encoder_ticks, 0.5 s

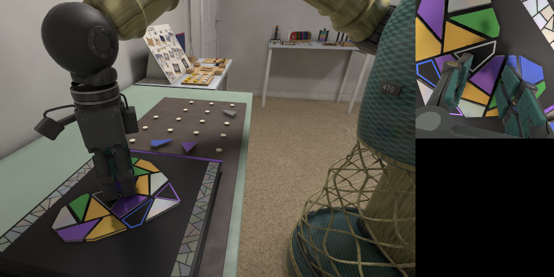R joints 116 -2 46 69 -45 -65 39, 855 144 847, -1 0 -100, 18 -98 0, 45. Torso joints 510. Camera 743 477 1110, -13 -86 -50, -99 15 0
3366,2026,2576,2830,1536,1312,2490,45,510

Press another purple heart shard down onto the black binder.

3397,2025,2531,2857,1486,1377,2514,45,510
